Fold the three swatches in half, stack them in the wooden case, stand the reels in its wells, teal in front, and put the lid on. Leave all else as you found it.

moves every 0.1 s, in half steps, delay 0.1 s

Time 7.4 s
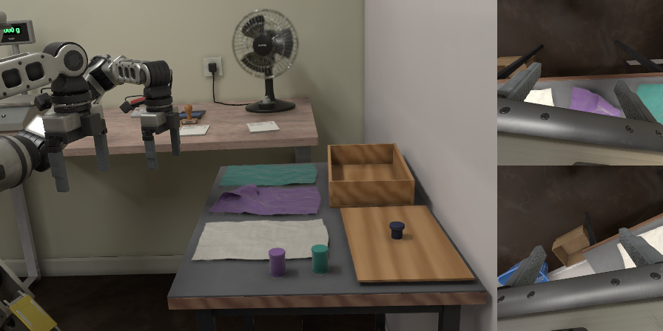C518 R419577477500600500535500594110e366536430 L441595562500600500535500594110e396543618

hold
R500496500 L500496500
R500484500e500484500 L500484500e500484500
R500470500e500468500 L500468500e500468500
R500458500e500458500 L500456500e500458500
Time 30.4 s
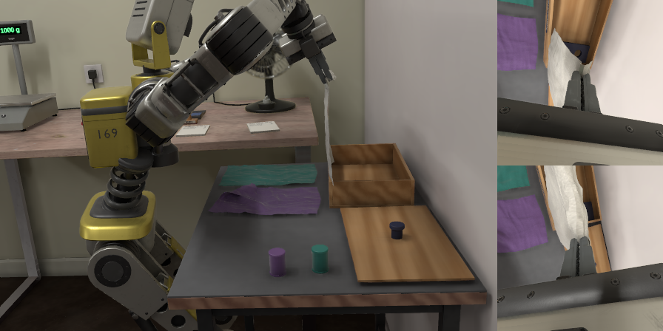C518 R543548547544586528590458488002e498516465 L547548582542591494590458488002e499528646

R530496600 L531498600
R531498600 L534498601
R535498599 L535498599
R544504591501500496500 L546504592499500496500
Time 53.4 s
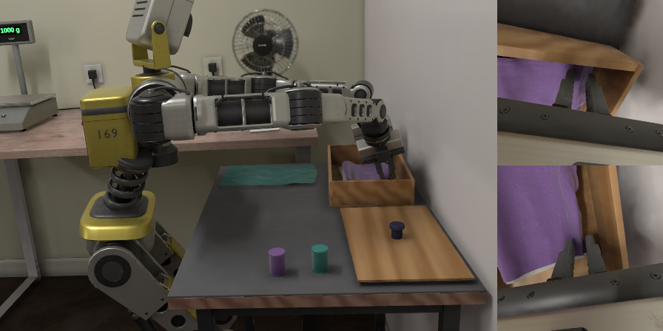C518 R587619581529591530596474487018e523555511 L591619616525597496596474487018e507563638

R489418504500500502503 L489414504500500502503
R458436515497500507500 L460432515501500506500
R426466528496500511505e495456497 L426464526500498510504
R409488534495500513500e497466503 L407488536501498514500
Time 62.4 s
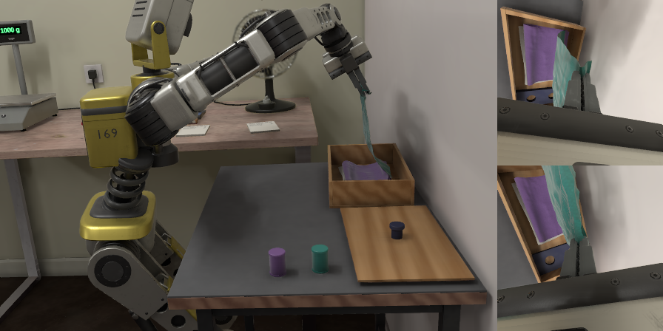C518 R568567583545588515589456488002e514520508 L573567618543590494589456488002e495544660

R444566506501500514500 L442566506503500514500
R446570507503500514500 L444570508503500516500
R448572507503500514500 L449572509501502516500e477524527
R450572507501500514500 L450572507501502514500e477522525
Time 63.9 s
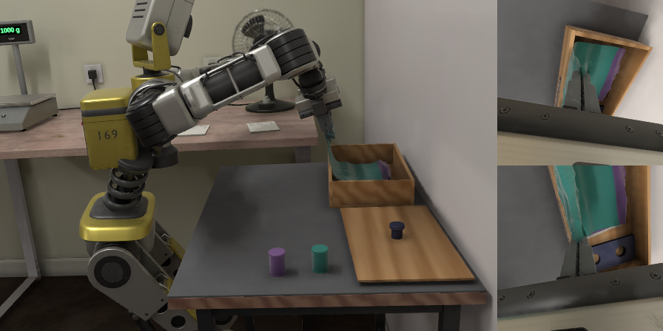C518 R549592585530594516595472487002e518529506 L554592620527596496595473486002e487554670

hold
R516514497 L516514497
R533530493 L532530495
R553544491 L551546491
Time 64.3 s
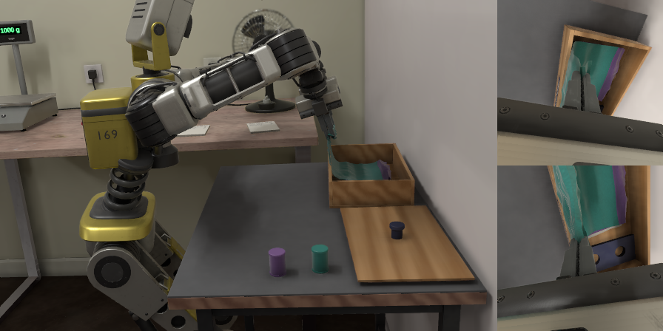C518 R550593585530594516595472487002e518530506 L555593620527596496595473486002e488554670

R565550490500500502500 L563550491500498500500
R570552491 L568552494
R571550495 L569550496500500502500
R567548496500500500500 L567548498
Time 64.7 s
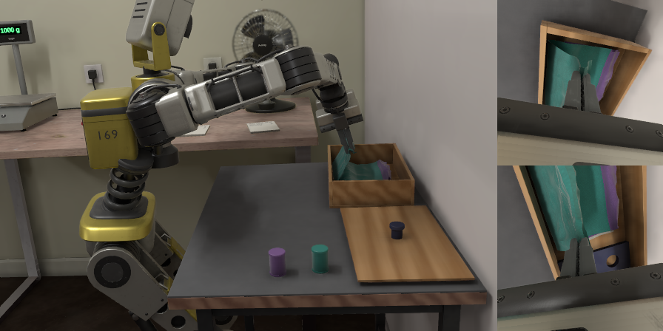C518 R565605583528594516596474487002e522541509 L570605618526596496596474487002e497560659

R564546494 L565548496
R558544494 L558544496
R550542493500500500500 L550542495
R540538496 L540536498
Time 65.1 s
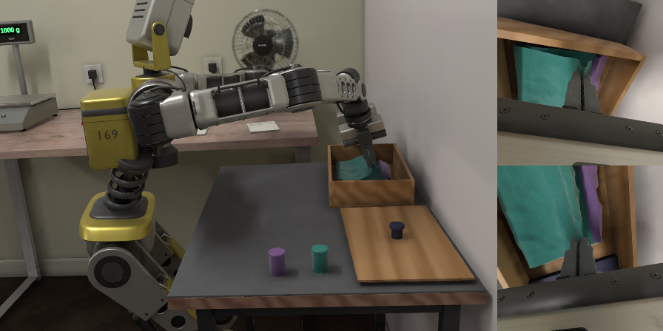C518 R578614582528595516596474487002e522549514 L582614617525597496596475487002e503563650

R532530495500500500516 L530530498500500500516
R518516496 L518516498
hold
hold
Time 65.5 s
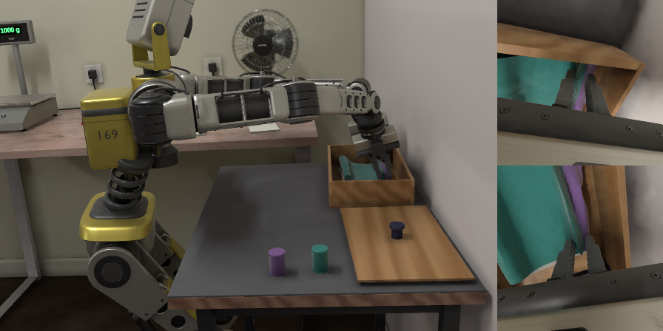C518 R584620581528595517596474487018e522555519 L589621617525597496596475487018e506565640

hold
hold
R500476500 L500476500e502480502
R500448500 L500448500
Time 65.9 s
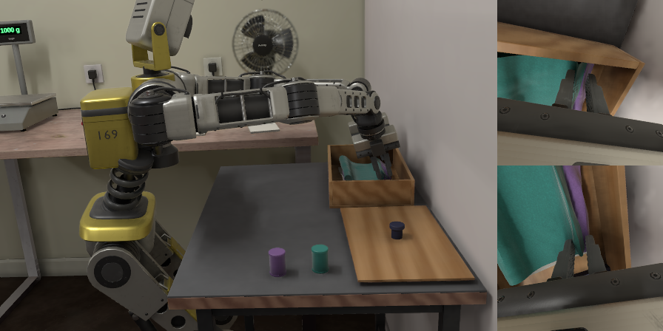C518 R584620581528595516596474487018e522554518 L589620617525597496596475487018e506564641

R497424495502500500500 L496422501
R490420482502500502504 L490414502500500502500
R475442450503500503500 L475430505501500504500
R459474421503500505505 L461460510501500506500
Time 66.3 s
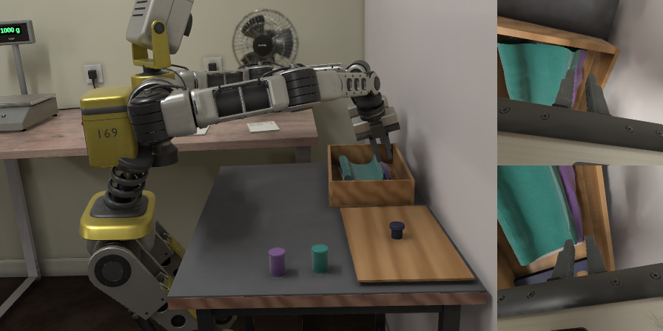C518 R583606579528594517596474487021e522547514 L588605617525597496596475487018e506557642

R452496408504500507500e490472386 L456480514501500506500
R449502406504500507503e483480391 L455484512501500506500
R447504407502500508500 L453486512502500508500
R449504406504498507504 L453486510500500508500
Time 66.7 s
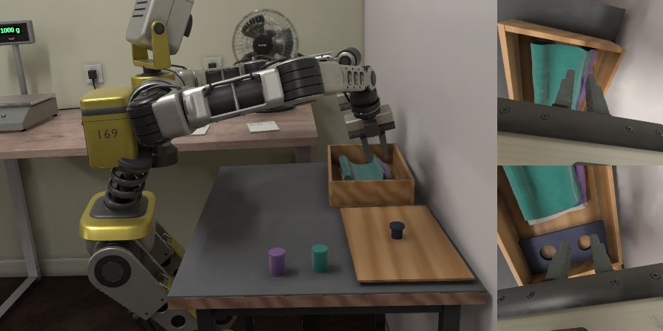C518 R572603558523595520597479486029e519540485 L577598620521598497597479486018e501555653

R449506406504498507500 L453488512499500506500
R449506406502500508503 L453486512501500506500e480488531
R449504406502500508500 L453486512502500508500
R449504405504500507504 L453486512500500508500
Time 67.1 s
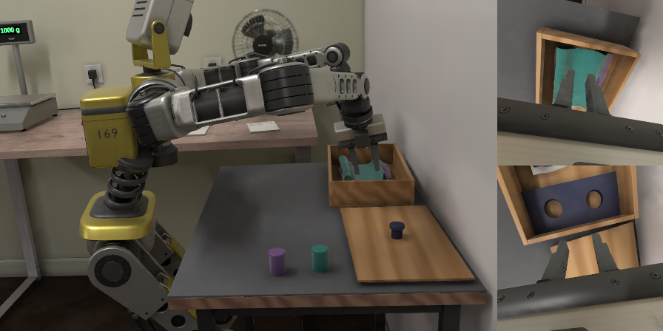C518 R561603537519596522598484486036e509541463 L567595622516599498598484486018e496553660

R449506405504500507500 L455486512500500508500
R451504406504500507504 L455486512501500506500
R452502408504500507500 L455486512501500506500
R450502408501498506503e424516441 L453486512502500508500
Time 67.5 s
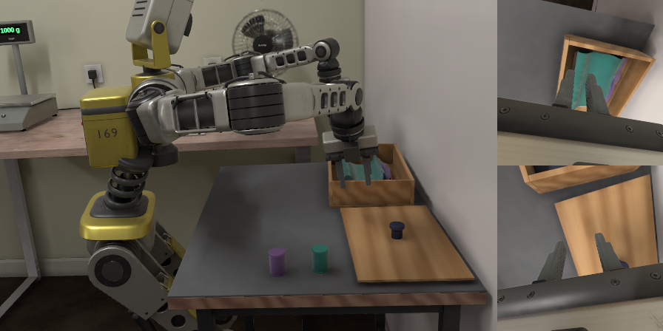C518 R550604516514596526598489486044e493545446 L557592625511599499598489486018e492552666

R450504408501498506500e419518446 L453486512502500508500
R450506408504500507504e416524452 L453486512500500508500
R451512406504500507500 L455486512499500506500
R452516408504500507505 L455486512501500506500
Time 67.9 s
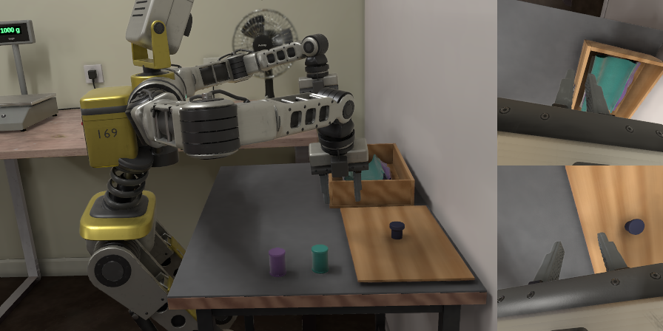C518 R540605498510596528599493486051e479549437 L548590627506600499599494486018e488552669

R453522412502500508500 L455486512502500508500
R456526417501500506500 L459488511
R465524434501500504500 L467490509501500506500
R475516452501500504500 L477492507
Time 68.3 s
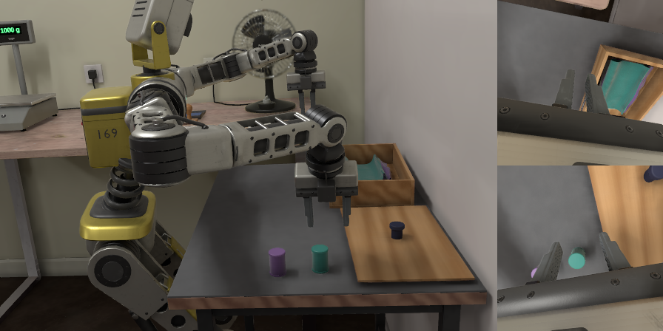C518 R530609479506595530599498486056e462556431 L538587630502600500599498486018e483551673

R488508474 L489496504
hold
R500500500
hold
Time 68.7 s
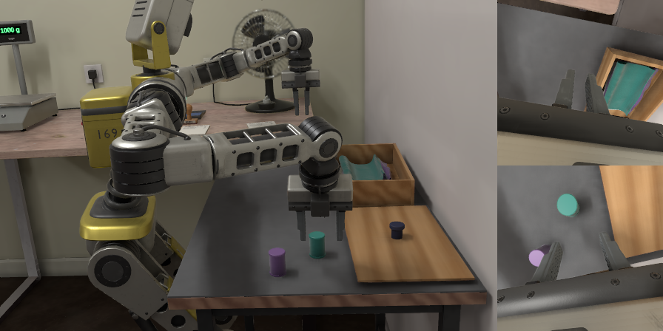C518 R527611472504595531599500486056e457558431 L535585631500600500599500486018e482551675

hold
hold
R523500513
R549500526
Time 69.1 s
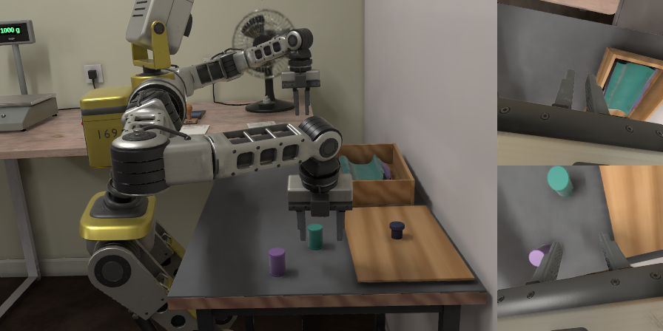C518 R527611472504595530599500486056e457558431 L535585631500600500599500486018e482551674

R572502540
R588502547
R595500551e600468538
R595500553e600470548
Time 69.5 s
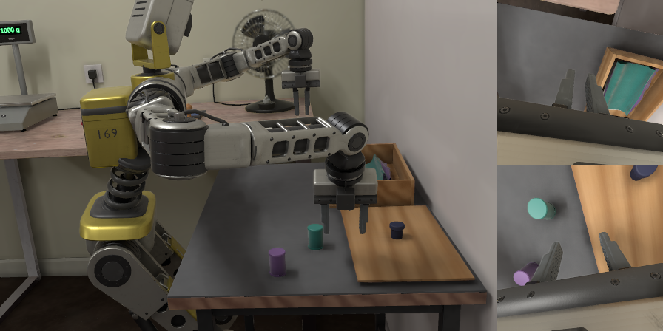C518 R544612482504595530599501486056e479551437 L535585631500600500599500486018e482551674

R595500551
R590502548
R574500539
R553500528
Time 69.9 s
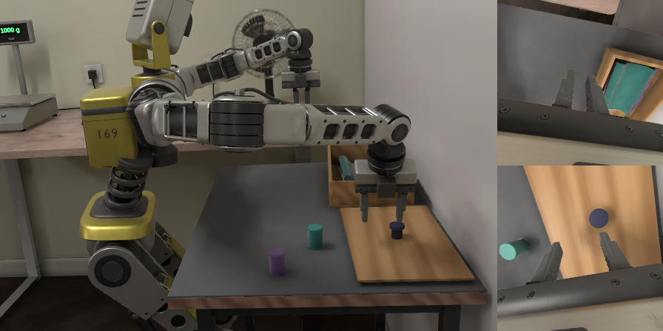C518 R564612493504595530599501486056e498548449 L535585631500600500599500486018e482551674

R528500515
hold
hold
hold
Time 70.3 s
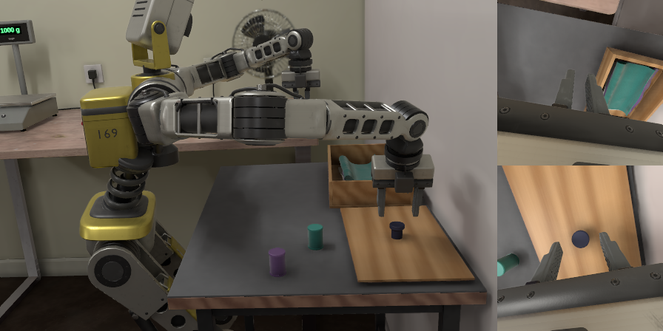C518 R569612496504595530599500486056e501548452 L535585631500600500599500486018e482551674

hold
hold
R478500501
R453500502
R429500501
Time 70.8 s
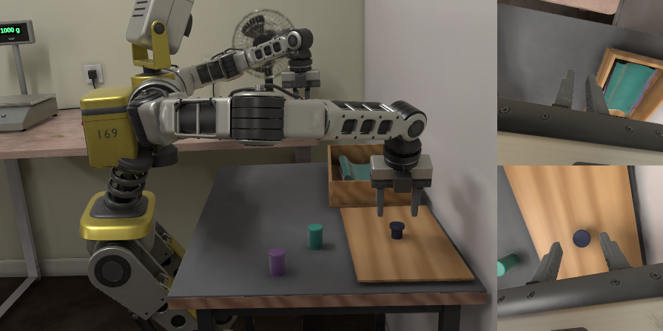C518 R566612496504595530599500486056e497548449 L535585631500600500599500486018e482551674

R413500502
R405500504e433502455
R403500504e432506459
R405500506e433510465
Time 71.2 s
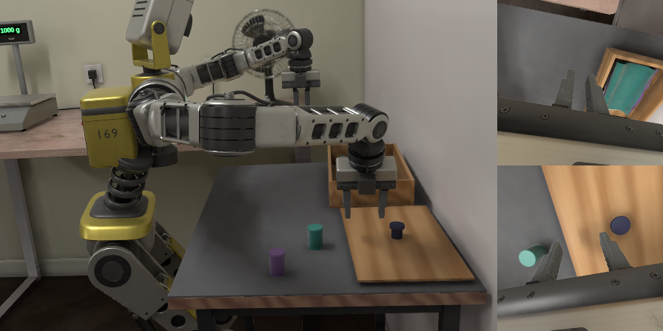C518 R549612496505595530599500486056e487549441 L535585631500600500599500486018e482551674

R411500505 Le498494500
R427500503
R449500503
R474502502
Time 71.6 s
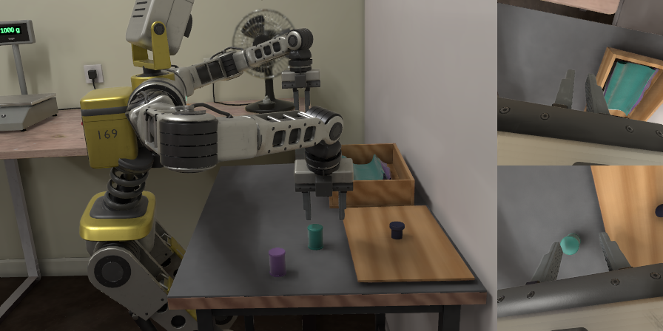C518 R529612497505595530599499486056e471553434 L535585631500600500599500486018e481550675

hold
hold
R500500500
R500502500
R500514500
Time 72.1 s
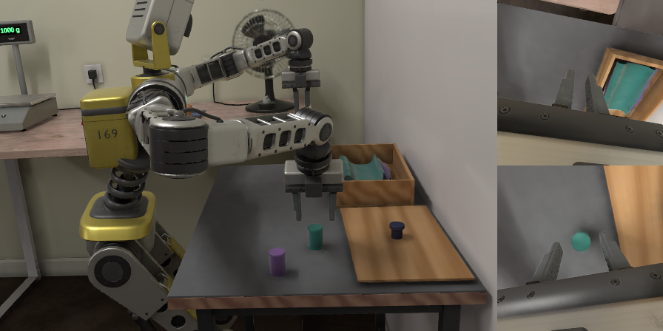C518 R527612497504595530599500486056e470553433 L535585631500600500599500486018e481550675

R500528500
R500534500
R500536500
R500532500
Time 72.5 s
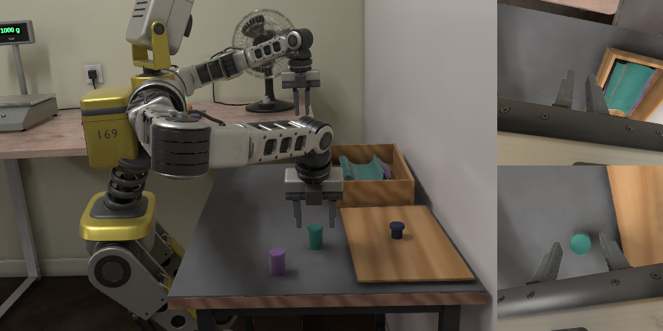C518 R527618497504595530599500486056e471554434 L535585631500600500599500486018e481550675

R500526500
R500516500
hold
hold
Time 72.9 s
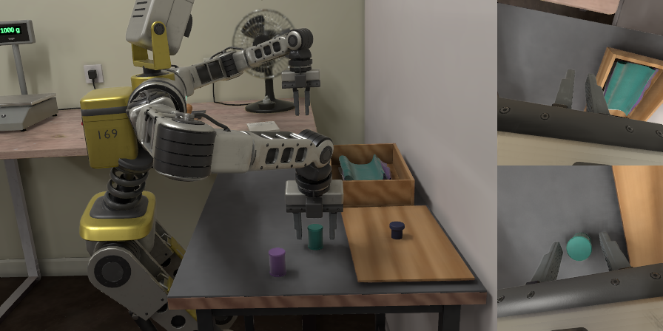C518 R527623497504595530599500486056e472554434 L535585631500600500599500486018e481550675

R500498500500500500468
hold
hold
R500500500
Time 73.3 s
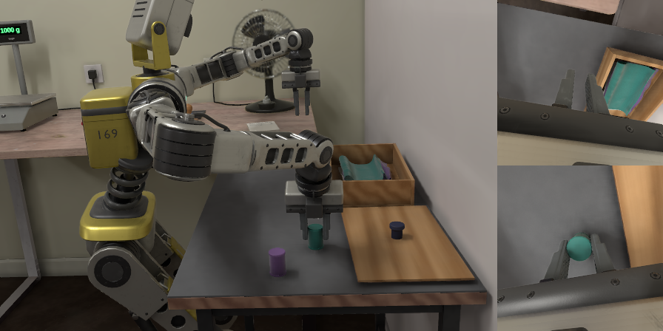C518 R527623497504595530599500486031e472554434 L535585631500600500599500486018e481550675

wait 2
R500478500500500500490
R500454500
R503430503
R506418511
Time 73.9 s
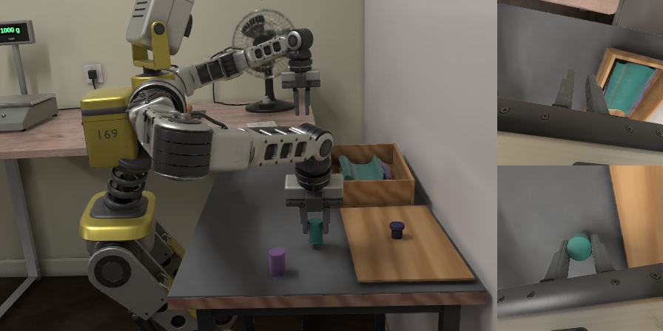C518 R527618497504595530599500486031e471554434 L535585631500600500599500486018e481550675

R520432537
R534456564e567460529
R544478581
R547490584 L500502500
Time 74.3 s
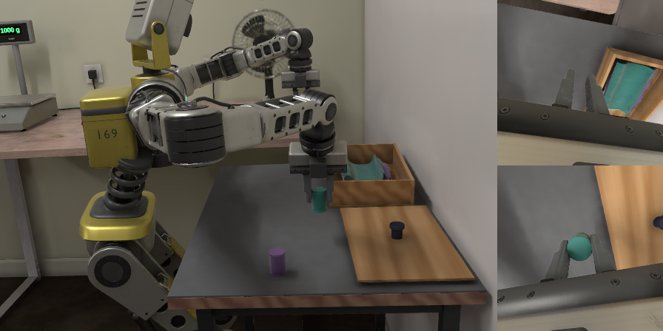C518 R531604505504595530599500486031e479548437 L535585631500600500599500486018e481550675

R545498585
R545498587
R547496586e572478570
R547496586e564480572
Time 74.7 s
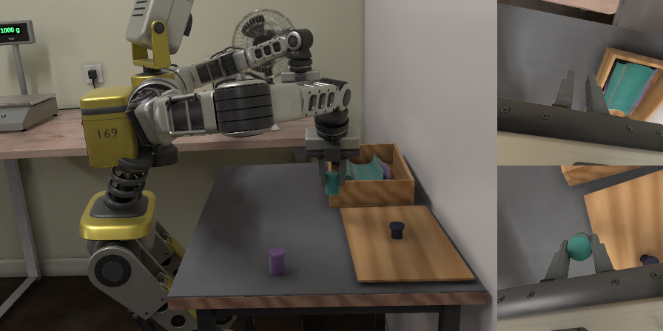C518 R541602524504595530599500486031e497542449 L535586631500600500599500486018e481550675

R546496582e556486572
R541496577
R534496562
R524498544
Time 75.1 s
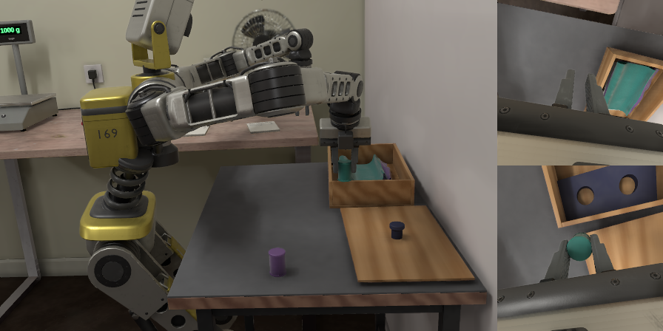C518 R551601542504595530599500486031e510539466 L535586631500600500599500486018e481550675

R513500522
hold
R500500500
hold
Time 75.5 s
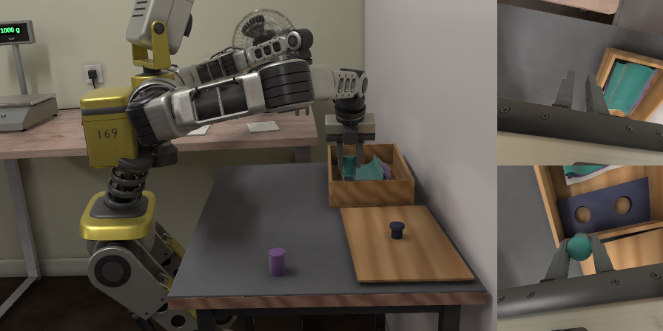C518 R554601549504595531599500486031e513539472 L535586631500600500599500486018e481550675

R500500502
R506508517
R512518536
R517536550
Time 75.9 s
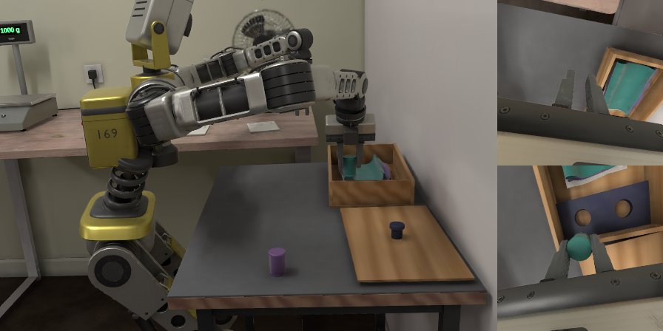C518 R555602551504595530599500486030e514539473 L535585631500600500599500486018e481550675

R517550552
R511558532
R504554511
R500542500
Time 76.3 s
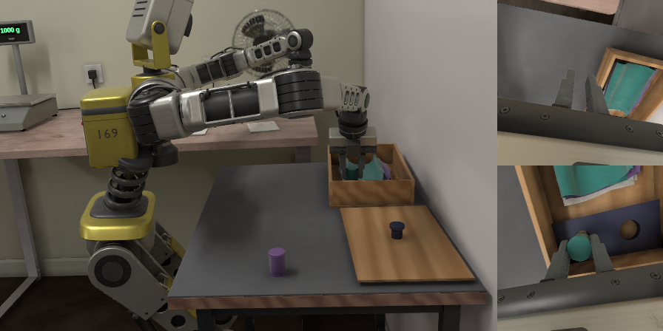C518 R558615560504595530599500486030e519546483 L535586631500600500599500486018e481550675

R502528498
R500520500
R500518500
R500512500
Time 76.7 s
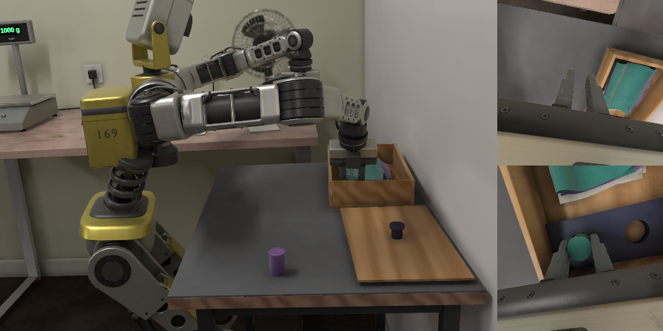C518 R558620560504595531599500486030e520549483 L535586631500600500599500486018e481550675

hold
hold
R500500500500500500512
hold
hold
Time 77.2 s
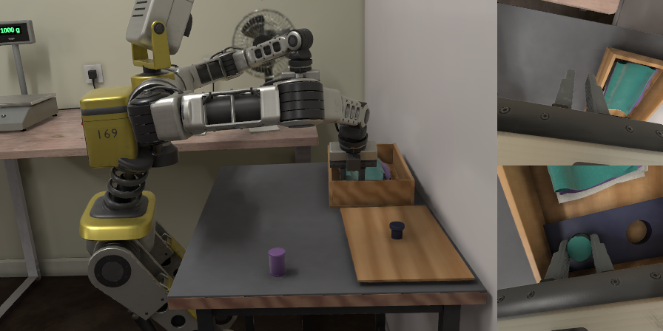C518 R558621560504595530599500486043e520549484 L535586631500600500599500486018e481550675

hold
R500496500
R500474500e498482498
R500448498e495470495
R494426491e488460484
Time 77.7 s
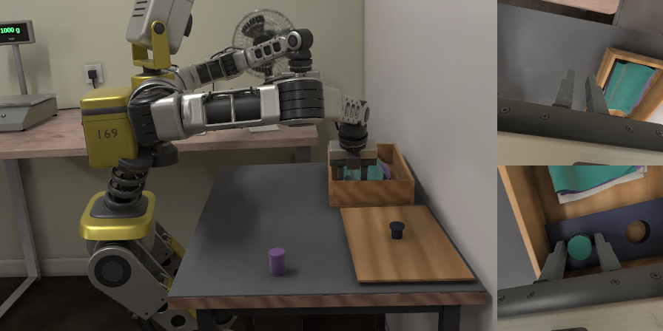C518 R558618560504595531599500486043e520548483 L535586631500600500599500486018e481550675

R487416478
R471442451
R455482422500498500503
R445506407
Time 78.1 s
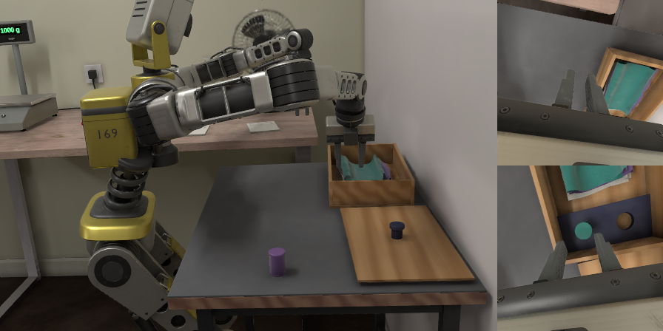C518 R555603554505595531599500486043e516540476 L535586631500600500599500486018e481550675

R445510407
R446510409
R445512407500500500503e430510421
R445512407
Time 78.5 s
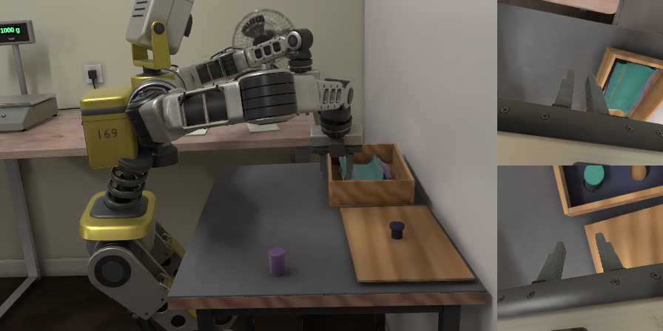C518 R542605531505595531599499487049e499542451 L535586631500600500599500486018e481550675

R446510409
R445512407
R445512407498500502504
R445510407
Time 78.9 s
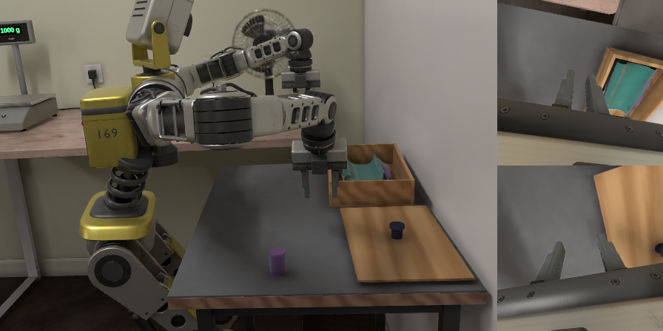C518 R531607513505595531599499486049e484547440 L535586631500600500599500486018e481550675

R445510407498500502504
R445512407
R448512409500500500500
R448510409e395550498
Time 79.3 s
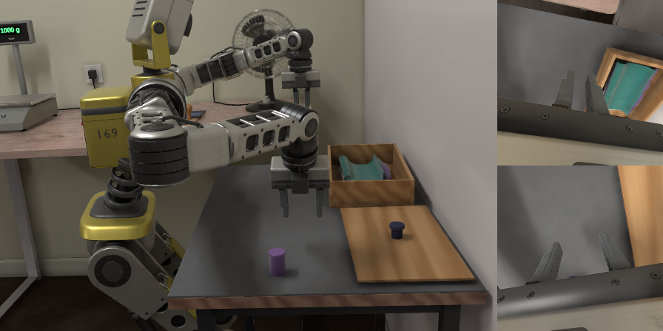C518 R517610491505595531599500486057e454559430 L535586631500600500599500486018e481550675

R449510413
R458508429
R470506447
R486504472
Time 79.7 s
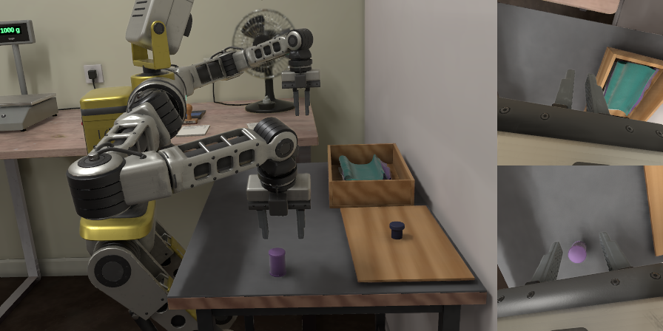C518 R507611474505595531599499486057e436567432 L535585631500600500599500486018e481550675

R496502491
hold
hold
R498514502
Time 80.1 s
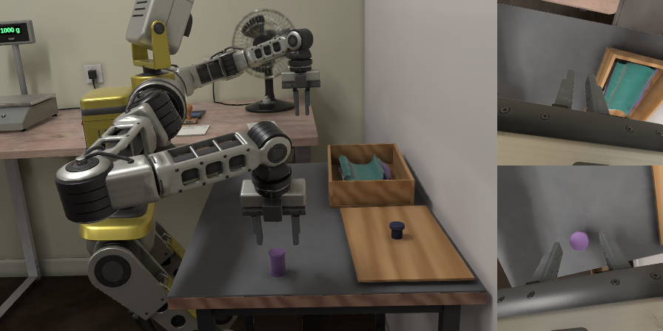C518 R506612471504595531599500486057e435567432 L535586631500600500599500486018e481550675

R497530503
R497536503
R498536500
R500532500e498504500
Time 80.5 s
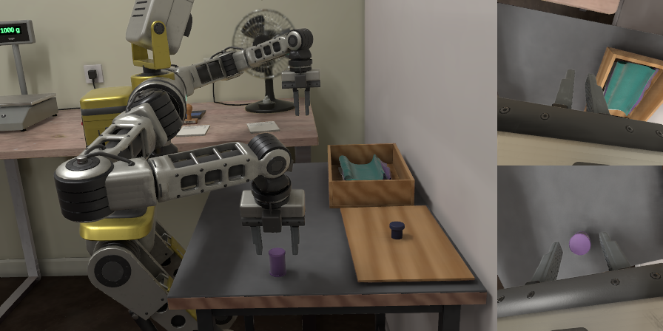C518 R506618472504595531599500486057e435566432 L535586631500600500599500486018e481550675

R502526500e500504500
R500516500e500500500
hold
R500500500
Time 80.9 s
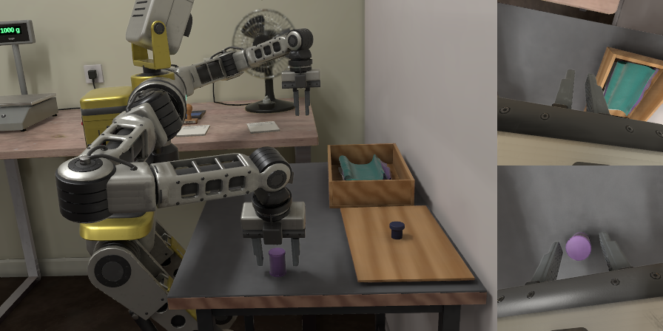C518 R506623472504595531599500486057e435567432 L535586631500600500599500486018e481550675

R502498500498502500468
hold
R500500500500500500500
hold
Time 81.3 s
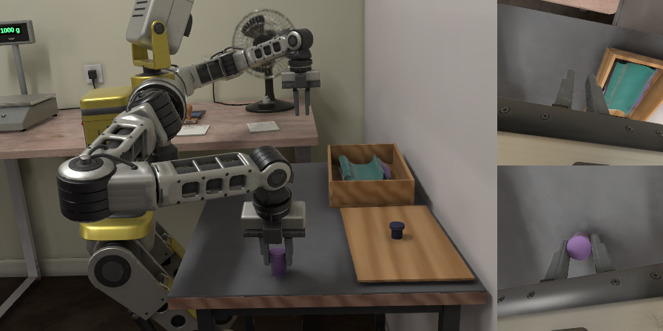C518 R506623472504595530599500485031e435566432 L535586631500600500599500486018e481550675

hold
hold
R500476500500500500490
R500448502
R506424507e510504498
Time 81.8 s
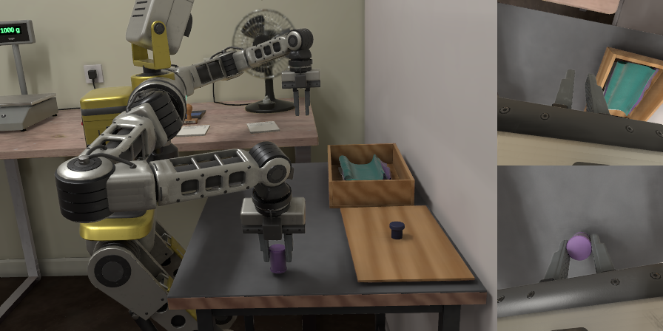C518 R506619472505595530599500486031e435566432 L535586631500600500599500486018e481550675

R515414515e534498495
R537434541
R559464565
R569486575
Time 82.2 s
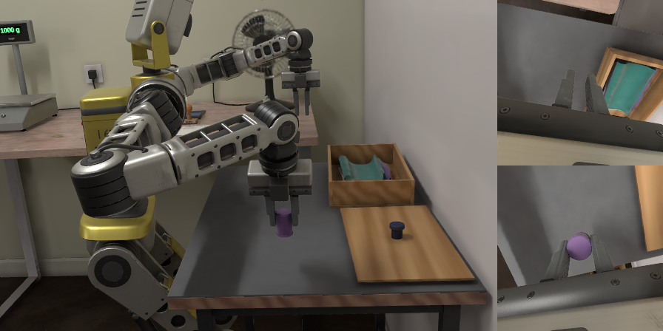C518 R511604478504595530599500486031e442565431 L535586631500600500599500486018e481550675

R572496579
R572498579
R572498579
R574500578e602454538
